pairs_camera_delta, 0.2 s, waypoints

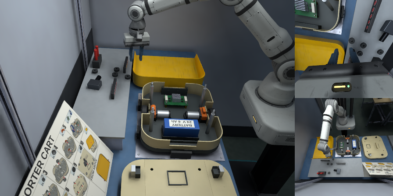R -55 -190 1136, -6 78 63, -97 11 -22, 35. Base. Camera 769, 6 -77 -63

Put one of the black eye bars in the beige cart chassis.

position x=-33 y=-27 z=+45 rotation rx=-0.1 ry=+6.9 rz=+5.9 | base forward=+0 left=+0 turn_left=+0.0
